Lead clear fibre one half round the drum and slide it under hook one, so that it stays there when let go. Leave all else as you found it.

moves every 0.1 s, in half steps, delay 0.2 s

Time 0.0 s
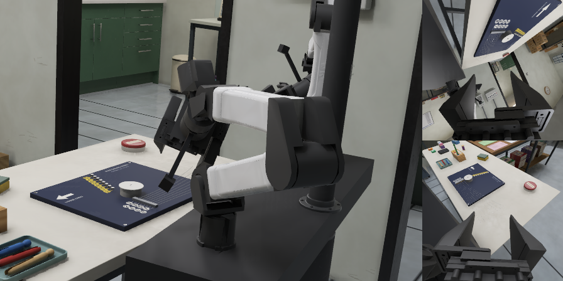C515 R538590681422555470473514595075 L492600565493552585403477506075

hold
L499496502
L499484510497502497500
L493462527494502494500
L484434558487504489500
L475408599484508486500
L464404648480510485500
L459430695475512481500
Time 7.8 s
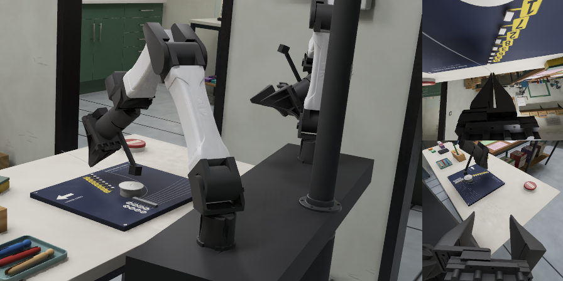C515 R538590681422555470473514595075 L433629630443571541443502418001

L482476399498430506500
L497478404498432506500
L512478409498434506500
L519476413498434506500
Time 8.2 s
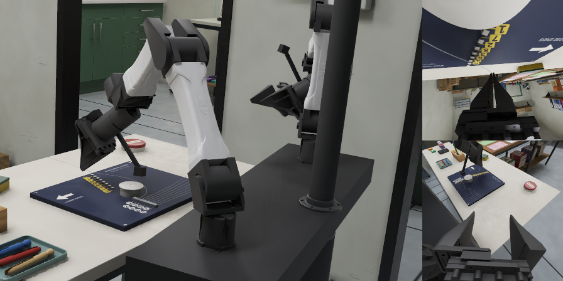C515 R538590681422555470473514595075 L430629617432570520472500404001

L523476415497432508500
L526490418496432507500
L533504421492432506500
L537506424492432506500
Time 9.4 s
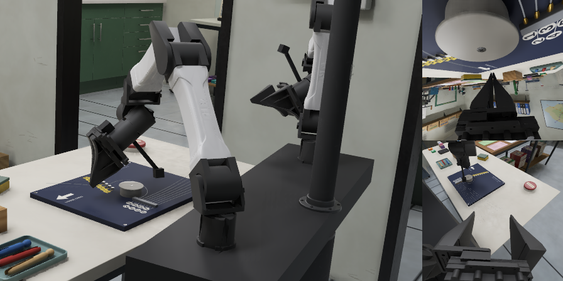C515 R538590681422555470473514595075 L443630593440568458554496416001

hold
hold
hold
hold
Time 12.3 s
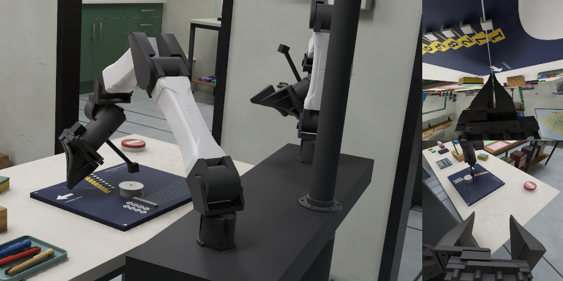C515 R538590681422555470473514595075 L428633597446575461558498418003

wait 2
L502498505501502498500
L511466504502504501500
L520440498497506501500
L529418489494508504500
L543400485491512508500
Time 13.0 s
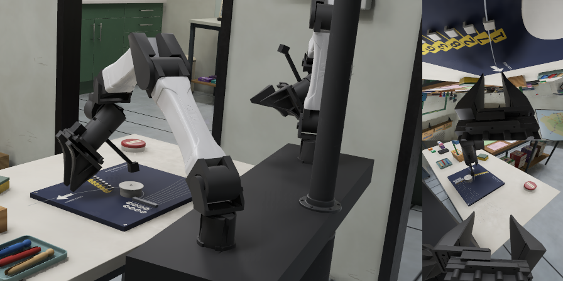C515 R538590681422555470473514595075 L428633598446575461557499418037

L557386488490518511500
L567390495490522516500
L573404502494524519500
L566422504495522520500
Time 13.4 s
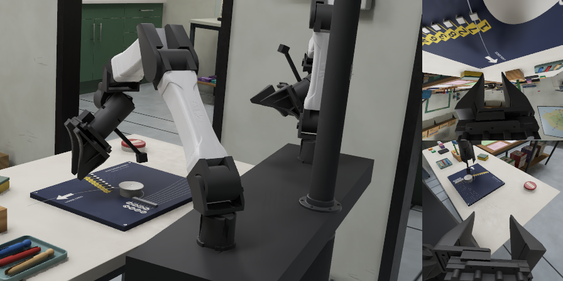C515 R538590681422555470473514595075 L435622597442573463552498414037

L553440505498518518500
L530454504501512517500
hold
hold
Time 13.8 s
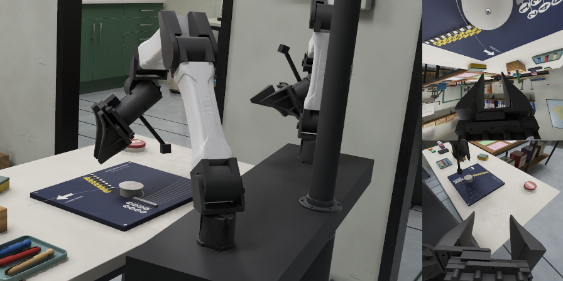C515 R538590681422555470473514595075 L445615599435569469542498409037

hold
hold
hold
hold
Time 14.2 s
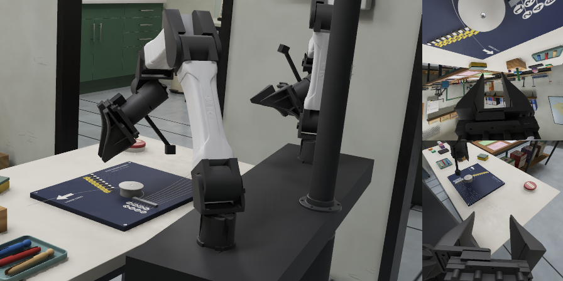C515 R538590681422555470473514595075 L445614599433567468541498409037

hold
hold
hold
hold
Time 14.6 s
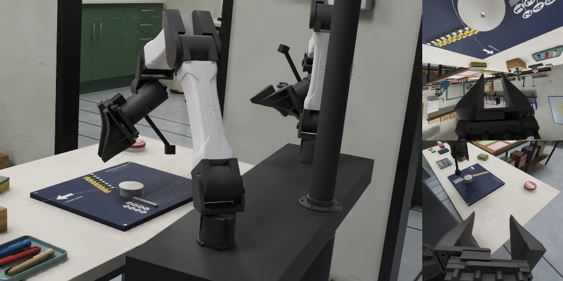C515 R538590681422555470473514595075 L445614599433567468541498409037

hold
hold
hold
hold
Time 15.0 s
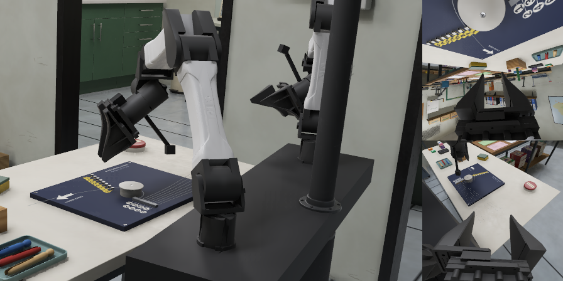C515 R538590681422555470473514595075 L445614599433567468541498409037

done
